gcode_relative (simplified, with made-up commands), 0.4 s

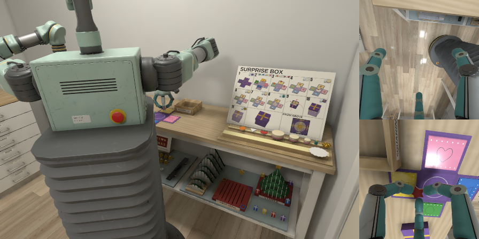R 495 -195 853, -1 0 -100, -50 87 0, 24, tips 0 -21 132, 15 9 132, -19 11 133. L 439 267 1056, 0 0 -100, 0 -100 0, 142, tips 0 82 147, 71 -41 147, -71 -41 147. Base. Camera -653 -199 1342, 89 -6 -44, -9 -99 -4

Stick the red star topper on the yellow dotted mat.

T1 G91 G1 X24.7 Y-12.7 Z-11.5 A0.0 B0.0 C0.0 S9.4
T1 M100 (thumb) 0.0 1.6 -1.3
T1 M100 (index) -1.3 -2.1 -1.3
T1 M100 (middle) 1.8 -0.2 -1.4
T2 G91 G1 X-0.2 Y-1.2 Z0.4
